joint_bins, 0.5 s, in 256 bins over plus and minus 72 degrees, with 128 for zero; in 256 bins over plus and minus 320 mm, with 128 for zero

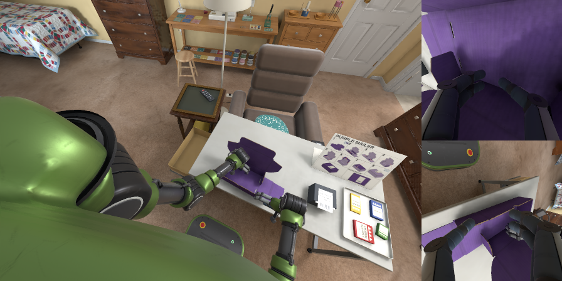R joints -1 -18 109 -3 -86 -82, 371 -140 842, 15 60 -79, 4 79 61, 59, tips 0 -39 146, 12 38 147, -12 38 147. L joints -23 13 64 -15 -71 -67, 528 2 762, 12 -48 -87, 16 87 -46, 22, tips 0 20 145, 12 -19 147, -12 -19 147. Torso joints 720. Base. Camera 95 30 1713, 49 24 -84, 44 -90 0

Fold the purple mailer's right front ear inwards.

127 129 121 128 133 128 121 128 128 128 128 128 128 128 128 128 128 131 118 127 135 130 45 128 128 128 128 128 128 128 128 128 128 128 128 128
